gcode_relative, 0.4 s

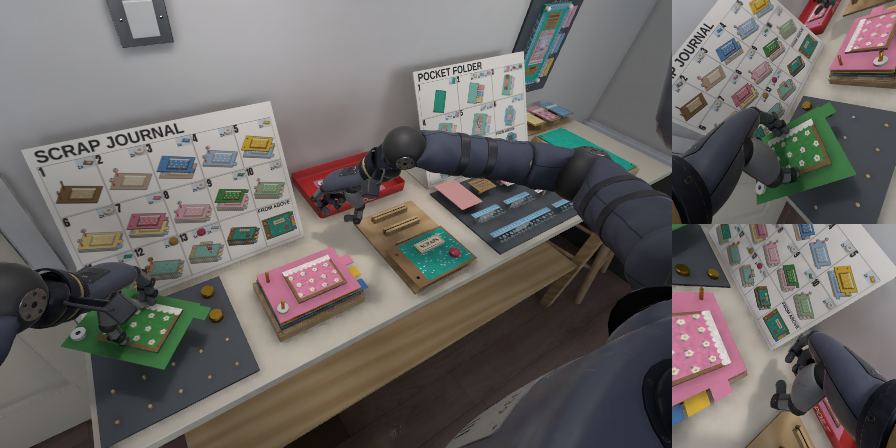R 570 -98 85, 0 0 -100, 82 57 0, 18, tips 17 24 107, 17 70 108, 6 44 74, -10 40 66, -22 39 59. L 508 300 94, 0 0 -100, -83 56 0, 57, tips 14 -11 125, 24 -81 126, 7 -85 125, -10 -43 56, -22 -41 51. Base. Camera 106 206 598, 61 -39 -69, -50 -86 6

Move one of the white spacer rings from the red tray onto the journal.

T1 G91 G1 X81.7 Y-35.4 Z-6.3 A-0.1 B-0.3 C-4.2 S18.0
T2 G91 G1 X0.0 Y0.0 Z0.0 A0.0 B0.0 C0.0 S42.1
